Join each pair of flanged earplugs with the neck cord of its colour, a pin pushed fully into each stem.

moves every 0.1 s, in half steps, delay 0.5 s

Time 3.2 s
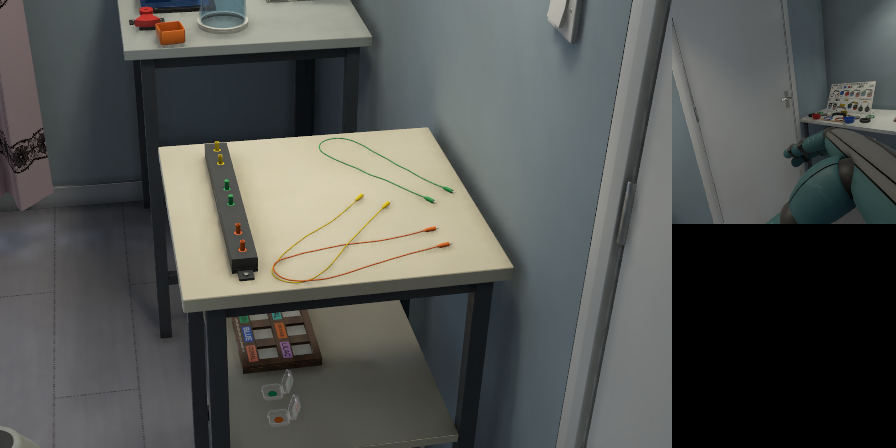C532 R382673541573555540557483419081t513490603i518589604m503590605e324617611

hold
B503501502
B511504506
R503500500 B522507512
B534511518
B544515524
R504500501 B553519529
B559522533
B564523536
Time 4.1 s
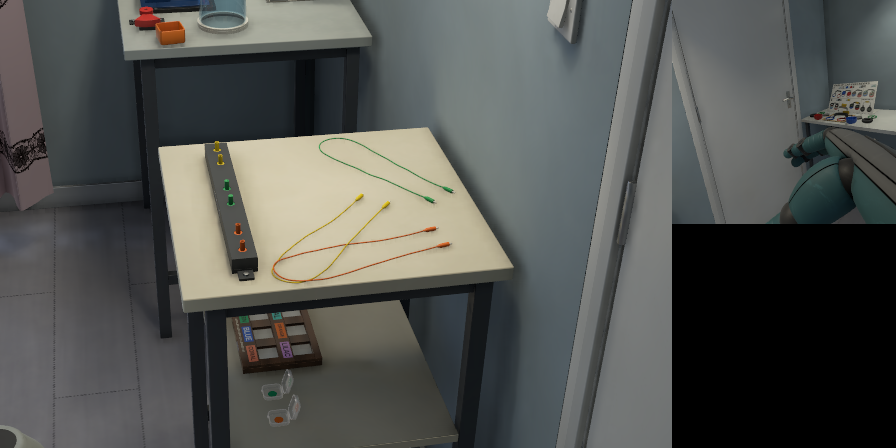C532 R387673543573555541558483420081t513490603i518589604m503590605e329617612

B567524538
B568524538
B566524536
B562522534
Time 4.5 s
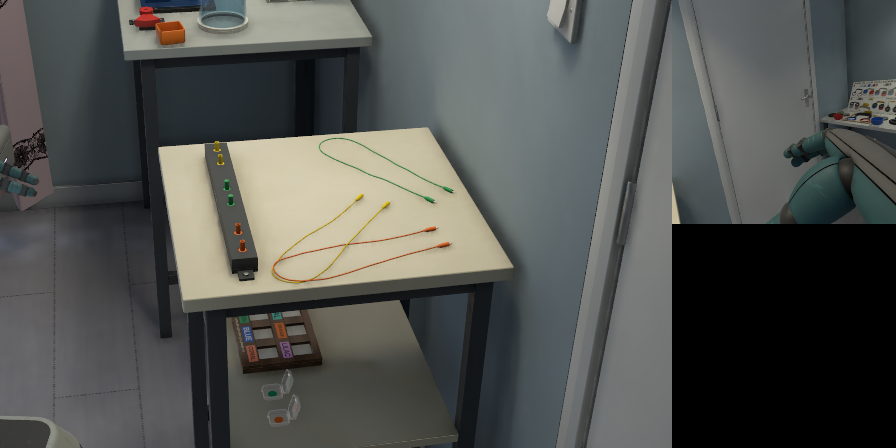C532 R410673553570555545563483424081t513490603i518589604m503590605e344617617

B556520531
B549517528
B540514522
B529510516
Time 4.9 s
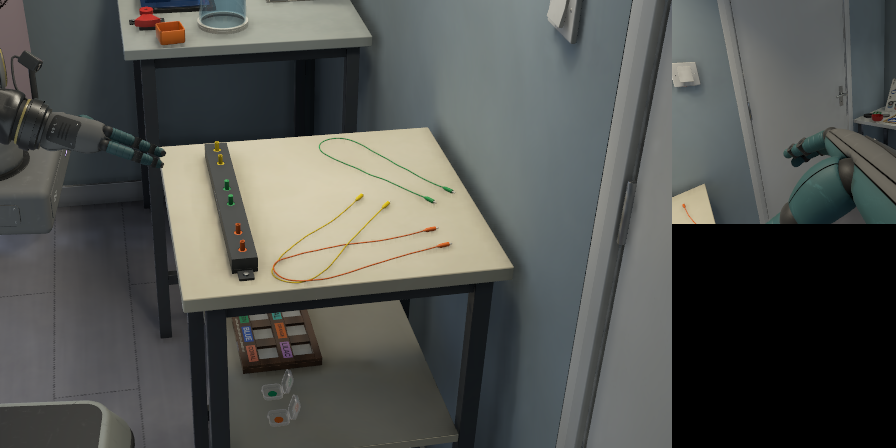C532 R445673572565555552570483431081t513490603i518589604m503590605e372617629

B517506509
hold
hold
hold
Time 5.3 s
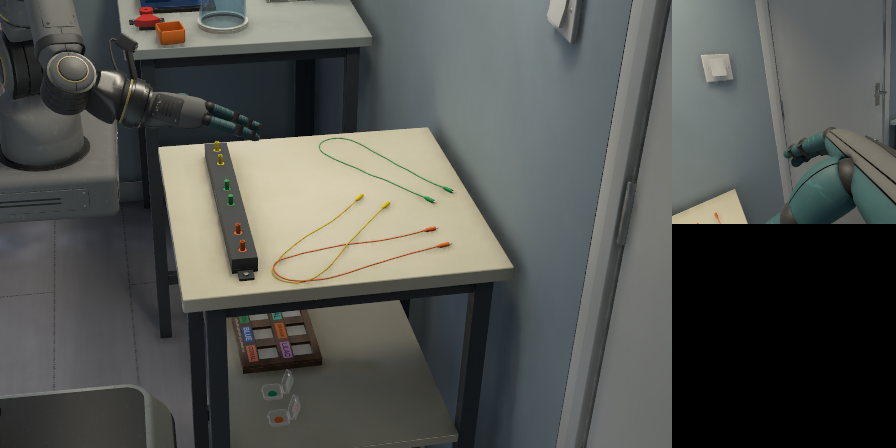C532 R474673592560555558576483438081t513490603i518589604m503590605e399617643

hold
hold
hold
Ri499500500m500489500
